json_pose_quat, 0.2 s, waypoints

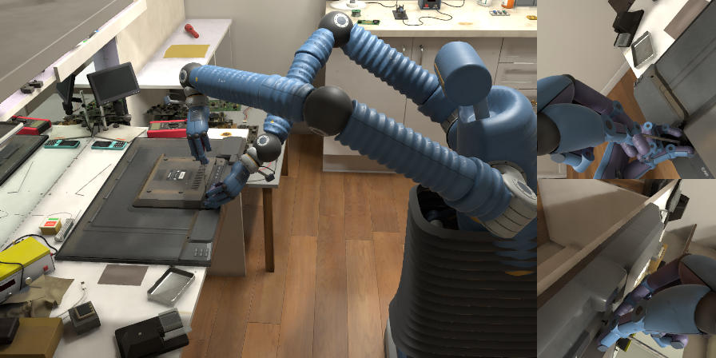R 880 100 64, 84 -9 -53, 3 99 -12, 7, tips 16 25 144, 15 60 142, 6 34 80, -9 32 70. L 888 77 187, -15 -3 -99, 8 -100 2, 0, tips 14 -53 142, 21 -37 139, 4 -46 142, -9 -36 58. Camera 533 1428 952, 10 -85 -52, -99 -10 -3
{"right": {"position": [0.880, 0.100, 0.064], "rotation": [0.482, -0.014, 0.874, -0.061], "gripper": 0.007, "thumb": [0.016, 0.025, 0.144], "index": [0.015, 0.060, 0.142], "middle": [0.006, 0.034, 0.080], "ring": [-0.009, 0.032, 0.070]}, "left": {"position": [0.888, 0.077, 0.187], "rotation": [0.011, 0.996, 0.040, -0.078], "gripper": 0.000, "thumb": [0.014, -0.053, 0.142], "index": [0.021, -0.037, 0.139], "middle": [0.004, -0.046, 0.142], "ring": [-0.009, -0.036, 0.058]}}

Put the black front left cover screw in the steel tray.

{"right": {"position": [0.879, 0.099, 0.065], "gripper": 0.006, "thumb": [0.014, 0.024, 0.144], "middle": [0.006, 0.035, 0.081]}, "left": {"rotation": [0.012, 0.996, 0.039, -0.078], "thumb": [0.026, -0.075, 0.134], "index": [0.018, -0.026, 0.133], "middle": [0.004, -0.024, 0.130]}}
